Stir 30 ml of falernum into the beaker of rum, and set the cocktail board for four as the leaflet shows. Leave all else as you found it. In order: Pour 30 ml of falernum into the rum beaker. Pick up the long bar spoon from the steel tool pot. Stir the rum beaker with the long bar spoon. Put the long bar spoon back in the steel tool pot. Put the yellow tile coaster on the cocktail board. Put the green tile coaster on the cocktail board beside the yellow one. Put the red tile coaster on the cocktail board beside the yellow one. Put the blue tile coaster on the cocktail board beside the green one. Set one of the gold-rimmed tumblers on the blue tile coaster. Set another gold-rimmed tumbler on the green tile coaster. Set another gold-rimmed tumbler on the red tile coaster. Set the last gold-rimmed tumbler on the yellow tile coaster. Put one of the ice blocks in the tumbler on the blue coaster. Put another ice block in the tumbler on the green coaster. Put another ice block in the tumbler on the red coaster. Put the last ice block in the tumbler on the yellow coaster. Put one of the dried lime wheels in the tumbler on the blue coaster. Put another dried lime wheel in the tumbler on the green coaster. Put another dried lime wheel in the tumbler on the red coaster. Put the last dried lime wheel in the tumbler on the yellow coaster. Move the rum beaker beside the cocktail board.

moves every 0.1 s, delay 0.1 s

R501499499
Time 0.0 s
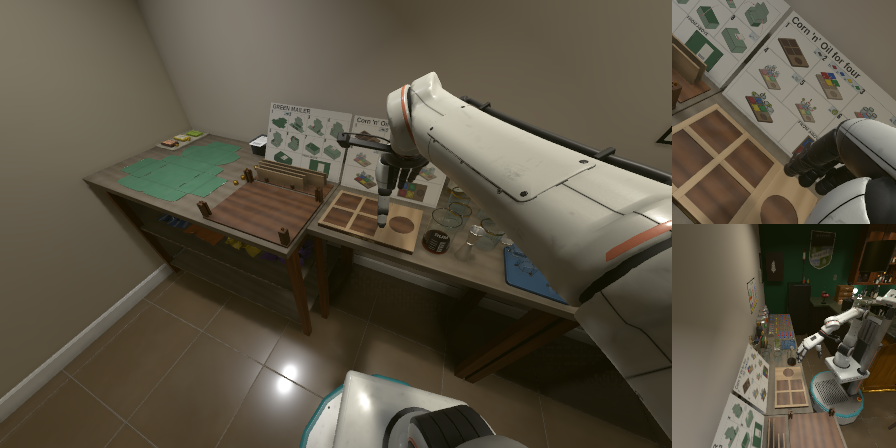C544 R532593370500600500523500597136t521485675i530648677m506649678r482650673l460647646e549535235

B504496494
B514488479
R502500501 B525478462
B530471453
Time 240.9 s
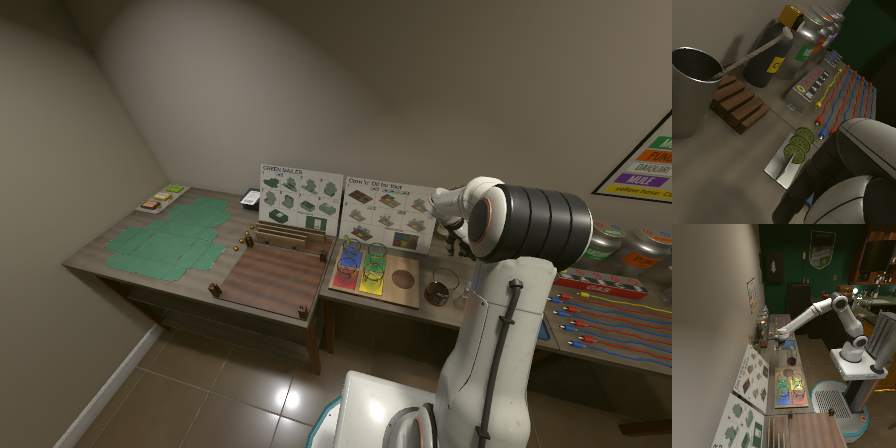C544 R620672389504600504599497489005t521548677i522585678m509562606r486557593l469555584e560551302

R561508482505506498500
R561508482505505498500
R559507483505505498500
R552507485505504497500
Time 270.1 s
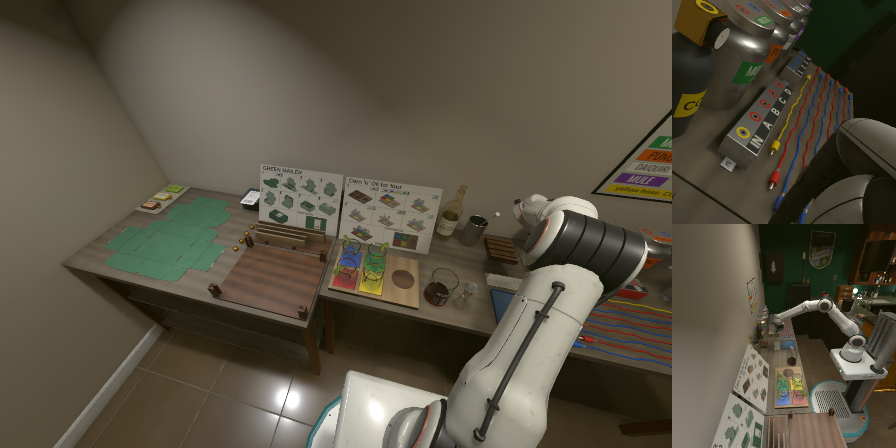C544 R680669375506600501597495478000t521555676i523576678m509562597r486557587l470557578e588564303

R437483499499499502500
R436487498498498502500m500500496r500501496l500501497
R436489497498497502500m500500496r500501497l500501497
R435489497498496502500
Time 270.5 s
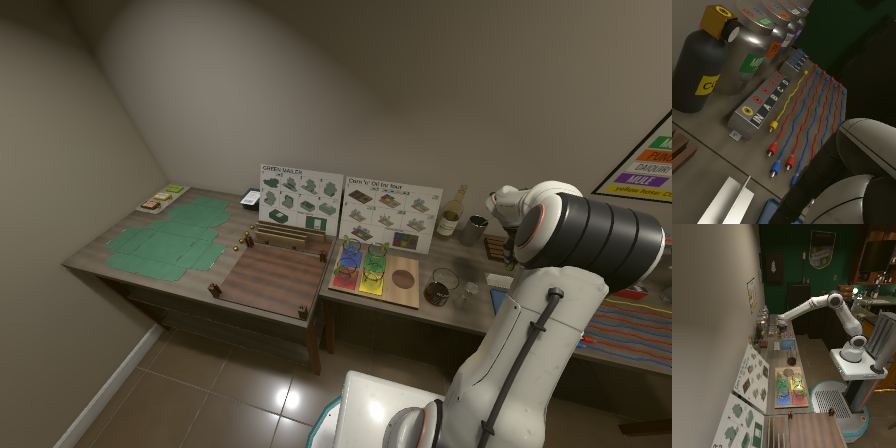C544 R653662374505600500598495480000t521555676i523576678m509562592r486558582l470558575e574552297

R435490497498495502500t502512496m500501497r499502498
R436490497499494502500
R437491497499493503500
R436491496499491502500m500501500r500502499l500500499
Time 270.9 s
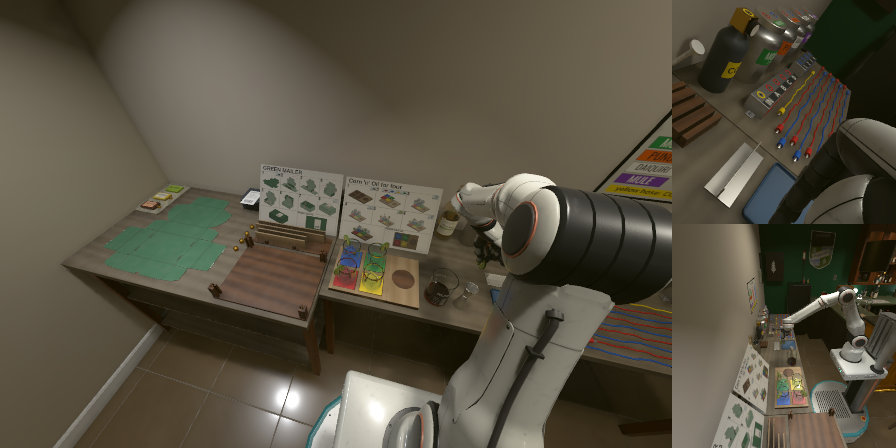C544 R626657373505600499599495488000t521555676i523576678m509563589r486560580l469559573e561544289

R435492495499490502500
R436493495499490502500
R436493495499489502500
R435494494500487502500
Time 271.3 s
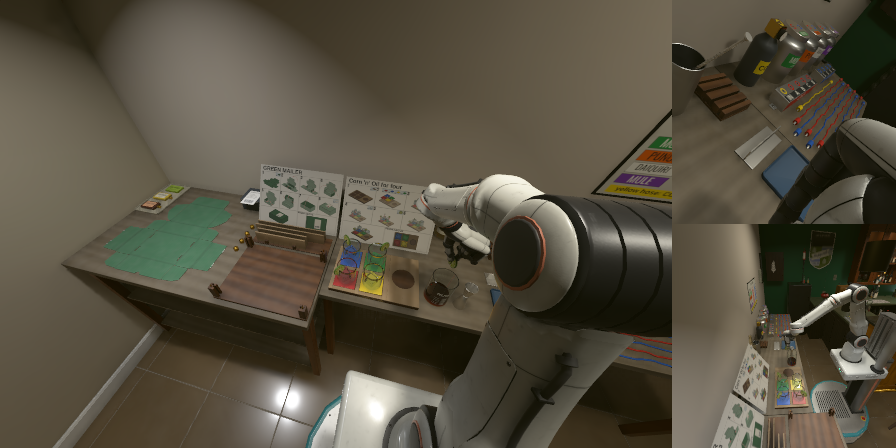C544 R598654371505600499600495502000t521555676i523576678m509564589r486561579l469559572e551538279

R435494494500486503500
R437495494500485503500
R436497493500484503500
R435499492500484503500
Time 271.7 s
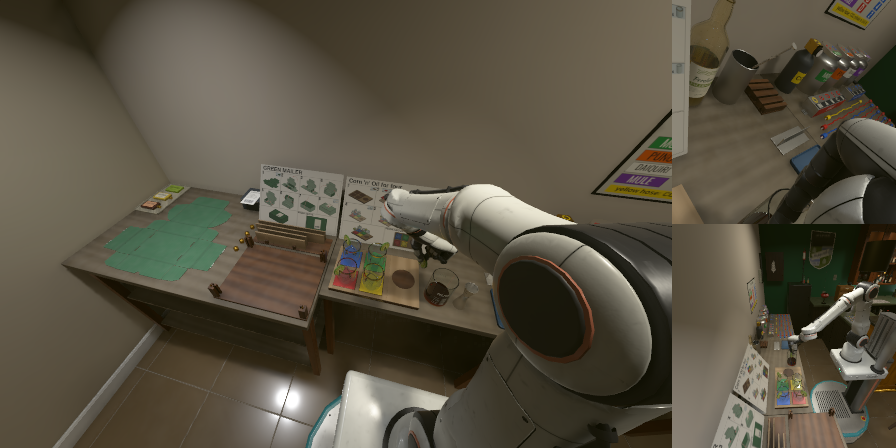C544 R571652368504600501597496524000t521555676i523576678m509564589r486561579l469559572e546535269

R436502492500483503500
R440507493500482504500
R455520494499486504500
R474531496498490503500
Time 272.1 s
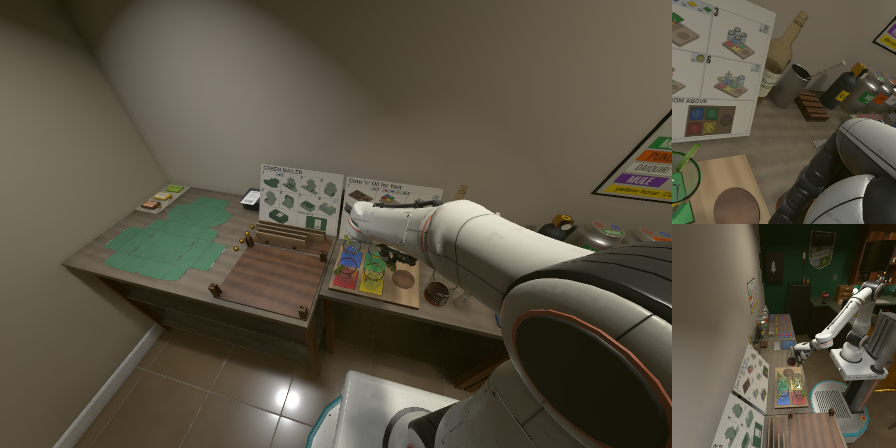C544 R544654365502600502588498547000t521555676i523576678m509564589r486561579l469559572e543534262

R489530498498495502500
R496521499
R500510499
R501503499
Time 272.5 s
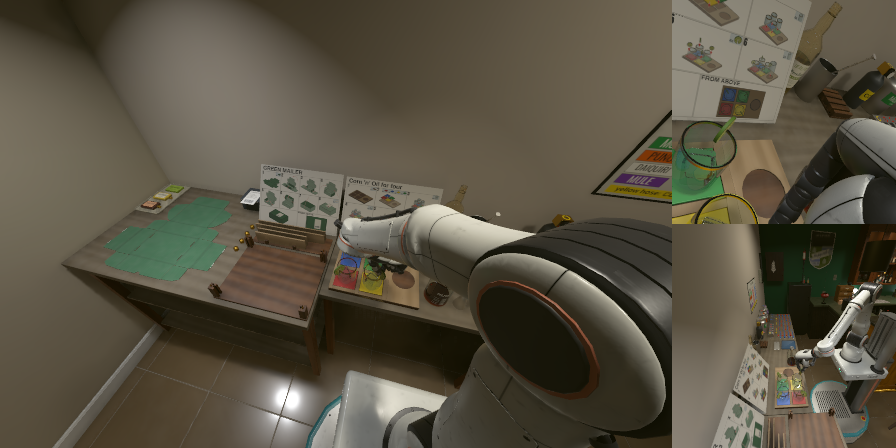C544 R540665364501600499585500552000t521555676i523576678m509564589r486561579l469559572e541535268

hold
hold
hold
R501501500502502498500
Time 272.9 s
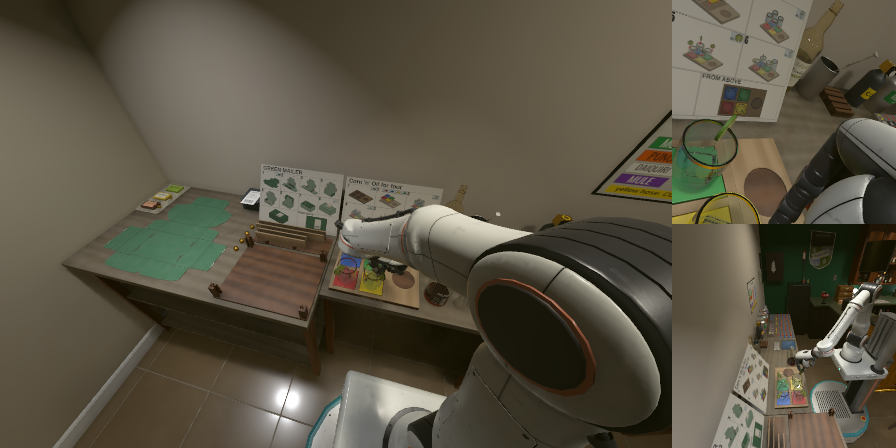C544 R540665364500600500586500552000t521555676i523576678m509564589r486561579l469559572e541535268

R501503500503505495500
R501505500502505495500
R501506500501503497500
R501506499
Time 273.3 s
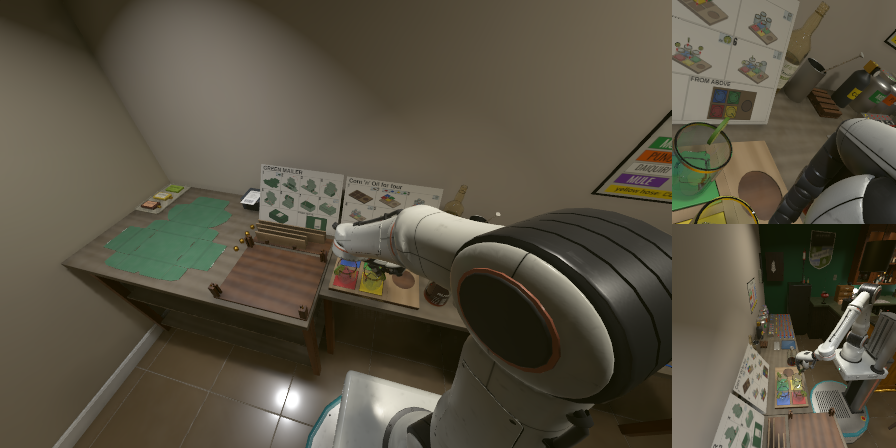C544 R540667365506600503588494547000t521555676i523576678m509564589r486561579l469559572e539536271

R501506499500500499500
R501505499
R501505499500501499500
R501505499
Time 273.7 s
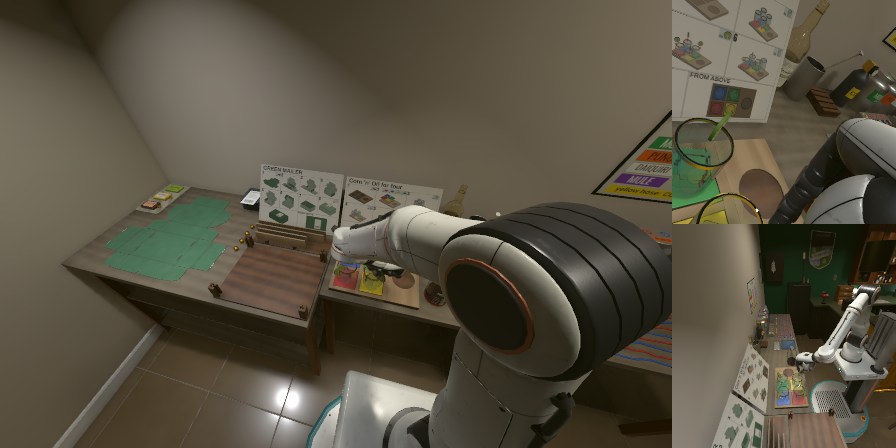C544 R540669365507600502588493546000t521555676i523576678m509564589r486561579l469559572e537537274

R500505500
R500505499
R501505499
R501505499
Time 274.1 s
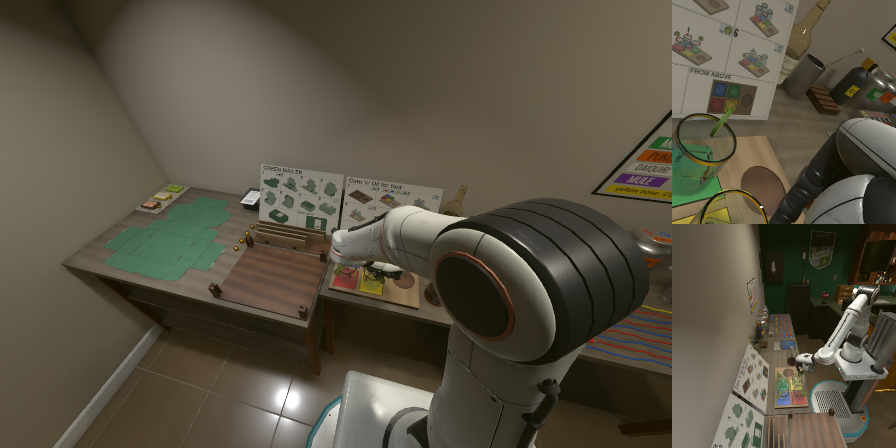C544 R540672365508600502589492546000t521555676i523576678m509564589r486561579l469559572e536538276

R501504499
hold
R501499499
hold
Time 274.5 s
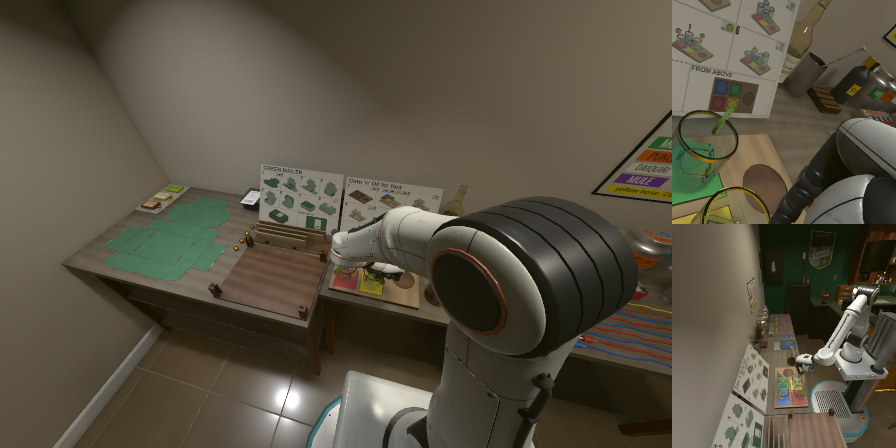C544 R540673365508600502589492546000t521556676i523576678m509564589r486561579l469559572e536538277

hold
hold
hold
hold
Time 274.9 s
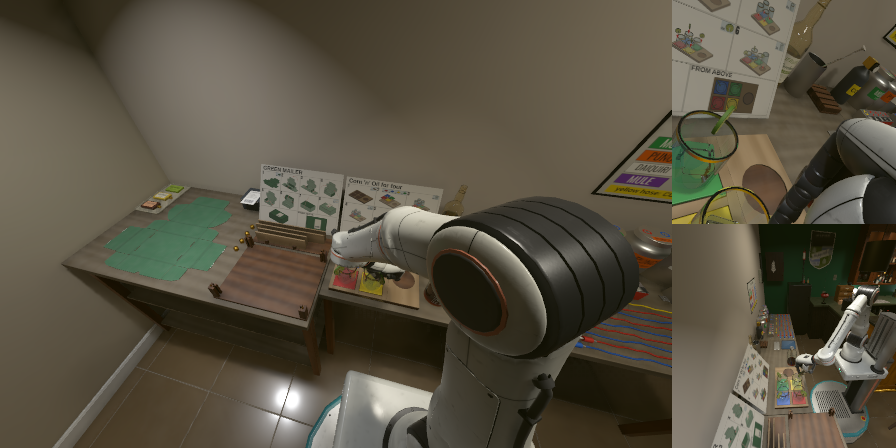C544 R540673365508600502589492546000t521556676i523576678m509564589r486561579l469559572e536538277

Rt501507498i501491497
Rt500502499i500498499
Rt500499500i500501500
Rt500499500i500501500
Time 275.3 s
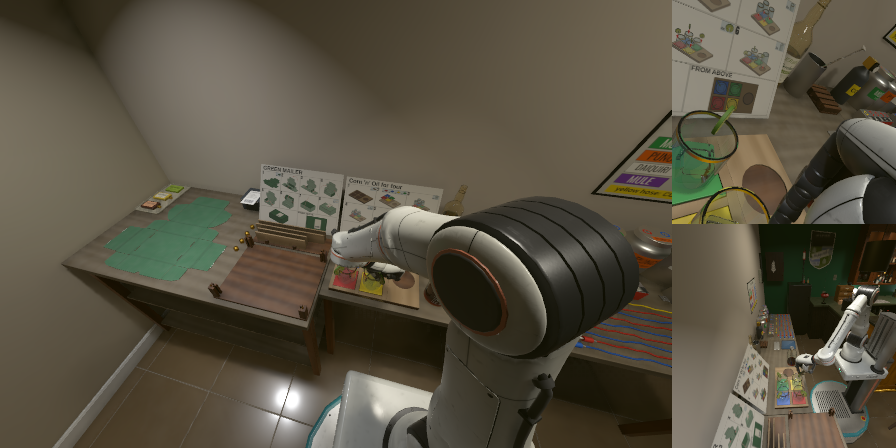C544 R540673365508600502589492546000t521555676i523577678m509564589r486561579l469559572e536538277

Rt500498500i500502500
Rt500497500i499502500
Rt500493500i499507499m500500503r500499502l500499502
Rt500492500m500496506r500500505l501497507
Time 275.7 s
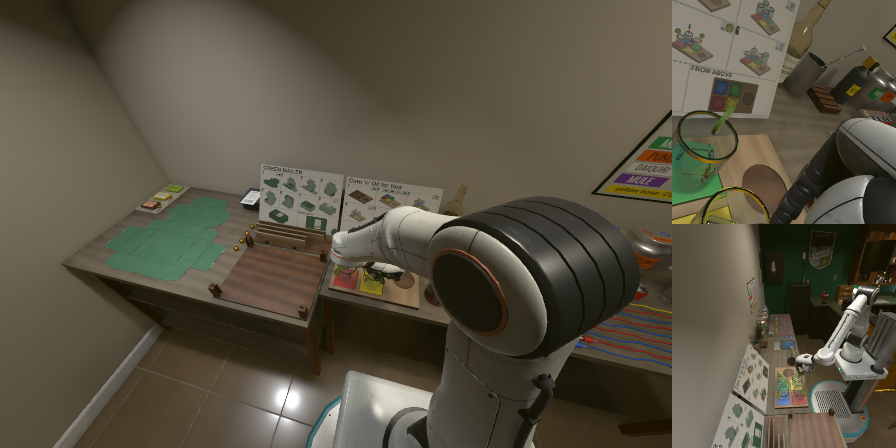C544 R540673365508600502589492546000t521553676i523579678m509564589r486561579l469559572e536538277

Rt500492501i499506500m500499506r500498505l501498505
Rt501494501m500499510r500497509l502497505
R501498499t501495501m500500507l501499506
R501493499m500500507r500501505
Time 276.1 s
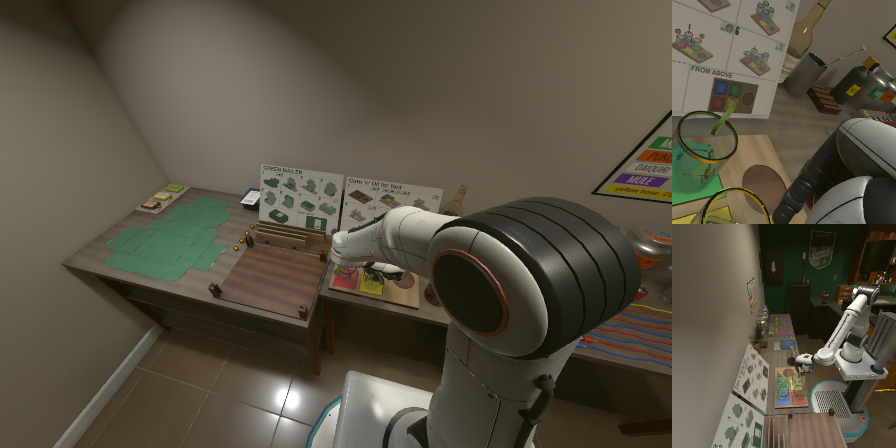C544 R540673365508600502589492546007t521546676i522586678m509562599r486558588l470556579e536538277

R501486499t500499500r500500503l500501504
R501479499t500504500m499500503r500500503l500500502
R501477498r500499502
R501481498r500499502l501500501
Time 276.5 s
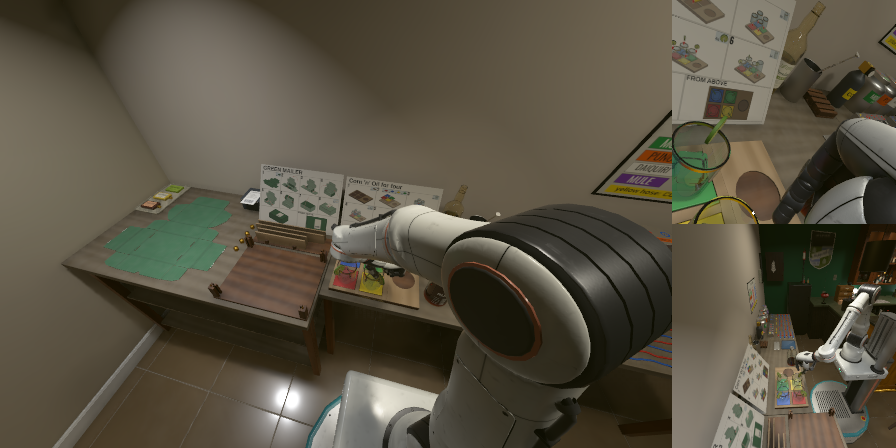C544 R540666365508600503589492546008t522545677i522586678m509562604r486558593l469556584e538537273

R501488499t499502500m500500501
hold
R501498500
hold
